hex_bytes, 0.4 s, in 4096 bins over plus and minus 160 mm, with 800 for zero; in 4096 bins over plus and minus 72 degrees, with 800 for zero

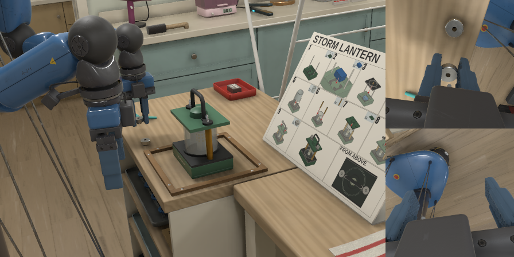R -165 379 720, 1 100 0, 10 0 -99, 94. L -183 479 1175, 0 100 0, -94 0 -34, 24. Base. Camera 539, -3 40 92, 100 8 0

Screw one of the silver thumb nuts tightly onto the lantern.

80080080080080080000098560D66580180277AD8C800800800
